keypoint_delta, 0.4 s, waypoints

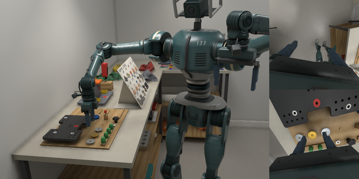R -255 584 1237, -3 100 2, 18 -1 98, 56. L 325 281 846, 0 100 0, -81 0 58, 110. Base. Camera 673, -1 32 95, 100 4 0

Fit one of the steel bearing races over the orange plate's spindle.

R507532427506499496506500496 L500500500 B500500500
